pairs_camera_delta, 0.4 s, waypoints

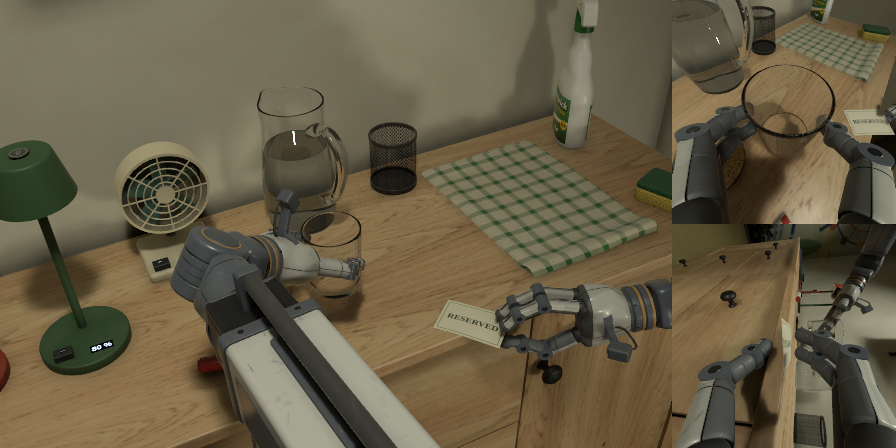R 231 139 941, -98 18 9, -20 -79 -58, 24, tips 0 -21 146, 12 20 146, -12 20 147. L -13 41 942, 47 -1 88, 85 25 -46, 67, tips 0 45 145, 12 -41 146, -12 -38 146. Camera 675, -6 -81 -58

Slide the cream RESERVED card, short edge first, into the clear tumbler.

R: position x=-11 y=-1 z=-2 rotation rx=+0.0 ry=+0.1 rz=-0.3 grip=+1 thumb thumb_x=+0 thumb_y=-1 thumb_z=+0 index index_x=+0 index_y=+1 index_z=+1 middle middle_x=+0 middle_y=+0 middle_z=+0 | L: position x=+0 y=+0 z=-1 rotation rx=+0.0 ry=+0.0 rz=+0.0 grip=-15 thumb thumb_x=+0 thumb_y=-18 thumb_z=-2 index index_x=+0 index_y=+17 index_z=-2 middle middle_x=+0 middle_y=+12 middle_z=-1
